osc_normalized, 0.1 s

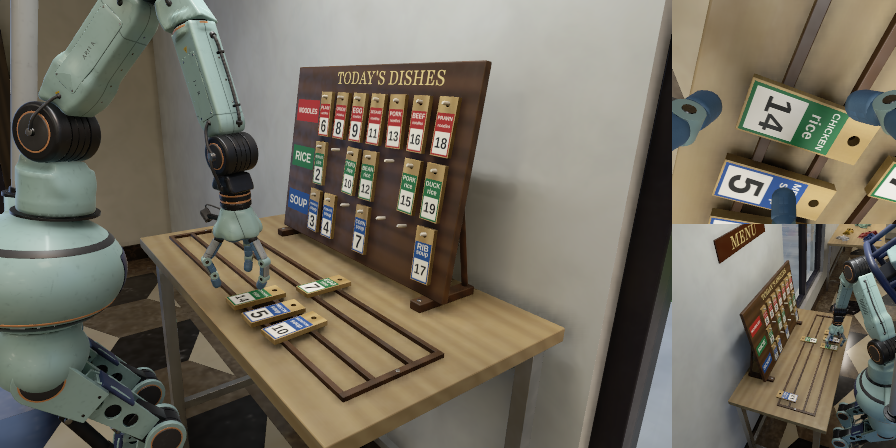R 228 -294 822, 4 3 -100, 99 -15 3, 84, tips 0 -50 146, 43 25 147, -43 25 147. Base. Camera -118 -1123 1201, 55 78 -29, 82 -57 1

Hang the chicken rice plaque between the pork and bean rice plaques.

[-0.006, -0.005, -0.018, -0.011, 0.012, 0.054, -0.18, 0.000, 0.000, 0.000, 0.000, 0.000, 0.000, 0.000, 0.000, 0.000, 0.000, 0.000, 0.000]
